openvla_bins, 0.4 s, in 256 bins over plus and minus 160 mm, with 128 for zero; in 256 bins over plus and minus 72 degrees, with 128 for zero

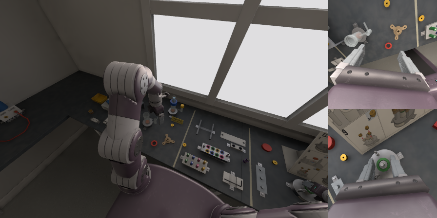R 784 419 602, 42 25 87, 68 55 -49, 45. L -45 50 719, 0 67 75, 53 63 -56, 94. Base. Camera 794, 0 -66 -75

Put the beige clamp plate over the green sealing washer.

128 119 117 128 128 128 123 128 128 128 128 128 128 255 128 128 128
